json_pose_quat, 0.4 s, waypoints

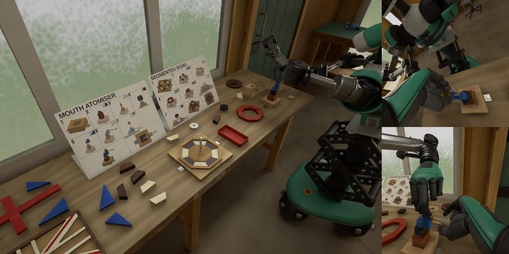R 495 69 134, 34 70 -63, 91 -7 42, 15, tips 15 26 124, 15 68 126, 6 44 74, -10 40 66, -22 40 60. L 498 128 164, 0 0 -100, 94 34 0, 12, tips 15 -32 124, 24 -58 125, 6 -61 126, -10 -43 55, -22 -42 51. Base. Camera -31 1365 789, 56 -54 -63, -69 -72 1
{"right": {"position": [0.495, 0.069, 0.134], "rotation": [0.116, -0.602, -0.674, -0.412], "gripper": 0.015, "thumb": [0.015, 0.026, 0.124], "index": [0.015, 0.068, 0.126], "middle": [0.006, 0.044, 0.074], "ring": [-0.010, 0.040, 0.066], "little": [-0.022, 0.040, 0.060]}, "left": {"position": [0.498, 0.128, 0.164], "rotation": [0.002, 0.574, 0.819, -0.001], "gripper": 0.012, "thumb": [0.015, -0.032, 0.124], "index": [0.024, -0.058, 0.125], "middle": [0.006, -0.061, 0.126], "ring": [-0.010, -0.043, 0.055], "little": [-0.022, -0.042, 0.051]}, "base": [0.000, 0.000, 0.000]}

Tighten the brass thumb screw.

{"right": {"gripper": 0.014, "middle": [0.006, 0.044, 0.075]}, "left": {"position": [0.498, 0.128, 0.163], "rotation": [0.001, 0.462, 0.887, -0.001], "gripper": 0.017, "thumb": [0.015, -0.029, 0.125], "index": [0.024, -0.060, 0.125], "middle": [0.006, -0.064, 0.126], "ring": [-0.010, -0.044, 0.055]}}
